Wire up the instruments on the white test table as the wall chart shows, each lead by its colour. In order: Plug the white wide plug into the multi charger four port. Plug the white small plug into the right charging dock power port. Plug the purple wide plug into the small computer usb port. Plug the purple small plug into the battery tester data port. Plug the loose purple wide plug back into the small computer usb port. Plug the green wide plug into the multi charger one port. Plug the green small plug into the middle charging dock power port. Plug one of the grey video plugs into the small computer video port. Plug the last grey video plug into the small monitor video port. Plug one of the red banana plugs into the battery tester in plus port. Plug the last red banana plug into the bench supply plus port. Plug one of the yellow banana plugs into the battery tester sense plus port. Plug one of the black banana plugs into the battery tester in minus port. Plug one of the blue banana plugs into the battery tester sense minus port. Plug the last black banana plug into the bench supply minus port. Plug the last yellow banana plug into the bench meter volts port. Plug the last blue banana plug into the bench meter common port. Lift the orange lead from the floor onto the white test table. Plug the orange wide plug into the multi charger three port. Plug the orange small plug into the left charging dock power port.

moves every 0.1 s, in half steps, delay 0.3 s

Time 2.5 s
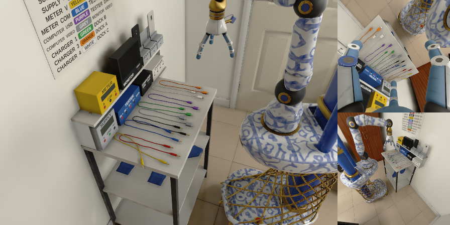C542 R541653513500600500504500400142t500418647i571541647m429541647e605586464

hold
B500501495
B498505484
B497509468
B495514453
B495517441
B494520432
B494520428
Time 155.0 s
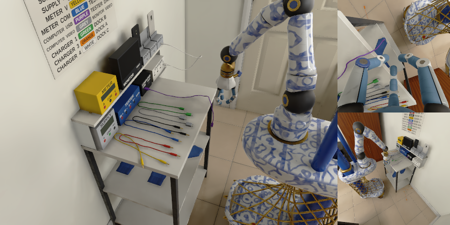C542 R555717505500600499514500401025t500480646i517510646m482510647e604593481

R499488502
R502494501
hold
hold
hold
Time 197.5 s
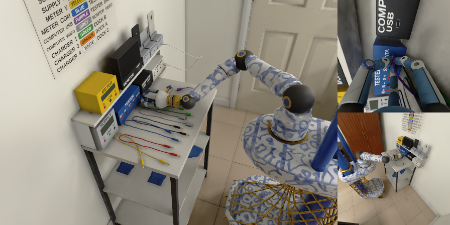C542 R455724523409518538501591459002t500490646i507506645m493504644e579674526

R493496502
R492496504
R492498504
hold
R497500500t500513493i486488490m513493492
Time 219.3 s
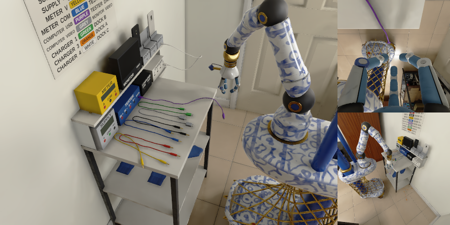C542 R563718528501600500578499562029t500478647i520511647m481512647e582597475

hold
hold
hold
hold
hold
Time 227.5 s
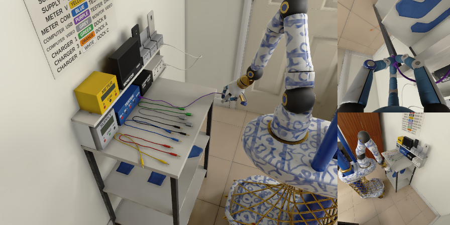C542 R563735533458585530411455503007t500493645i512505647m486506647e611606503

R454434548554450484500
R436446541551448484500
R421458532548446482500
R406472522546444481500
R397484510545444479500t500509495i475493485m525493486
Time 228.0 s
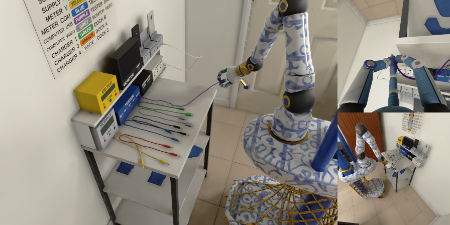C542 R559718546455574549414479453007t500493645i512506647m486506647e603596488

R389494501543444478500
R387500494543444478500e446526513
R386504489545444479500
R386506483546446481500
R385506480548446482500
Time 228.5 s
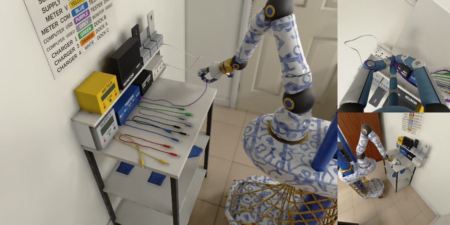C542 R530711550439562550454524415007t500493645i512506647m486507647e591599488

R385508480551448484500t500508496i474494485m525493485
R388512480552450486500
R387516479555452485500
R388522480557454486500t500507496
R391530480557458489500
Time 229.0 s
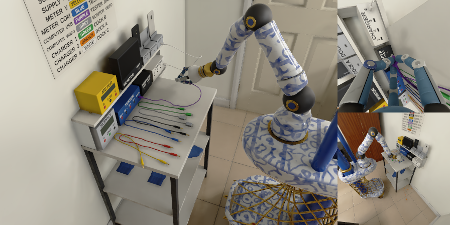C542 R503712546428554543499561420007t500493645i512506647m486507647e575607488

R404534485553464491500e429568487
R421534490545472495500m526493485e437566483
R447526496532482498500e451554479
R468518498518490499500e465538480
R486508502510496500500
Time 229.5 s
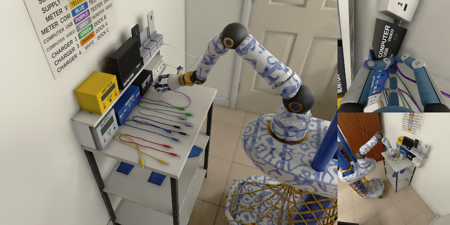C542 R472719540417543535533589470007t500493645i512506647m486507647e555622485

Rt500506497
R500500500
Rm526494485
R500500500
R496504505i474495485
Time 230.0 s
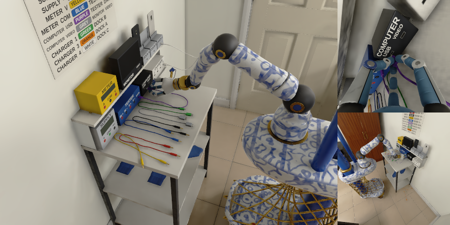C542 R465722540415539534536592484008t500493645i512506647m486507647e547631481

R492508507500500503500
R491510505i473495484
R489508504502500504500t500505497e487518494
R489504504e484518488
R489502504m527494484e487514487
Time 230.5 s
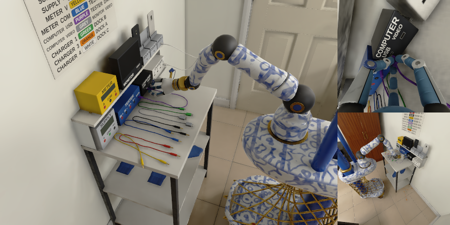C542 R464723540414538535534593484008t500493645i512506647m486507647e546632481

R489498504
R489498504
hold
Rt500504498
hold
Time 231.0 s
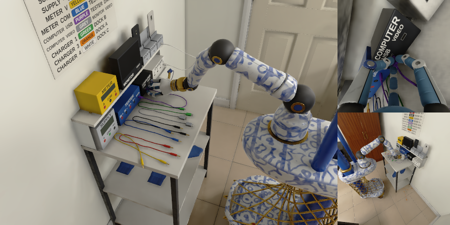C542 R462724541414536535533593485008t500493645i512506647m486507647e544636480

hold
R489500504t500510495i464488473m536487473
R485500506t500512493i463486470m538485470
R484500508i464487472m536487473
R482498506i464488473
R482498506t500509495
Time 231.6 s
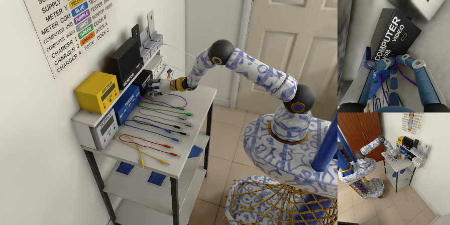C542 R461724542414537535533593485007t500495644i512507647m487508646e543636480

Rt500505498m536489474
hold
Rt500504498i463490473
R489502504500500500500m536489473
R489498504497500495500i463490472
R488496506494500488500t500503498
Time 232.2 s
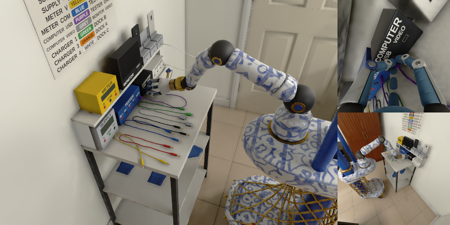C542 R460724542414537535533593485004t500498642i512506646m487507646e543637480

R488494506494500485500t500503499m537489473
R488494506496500486500
R489496504496500489500
R489496504498500493500t500502499
R488498506i462491471
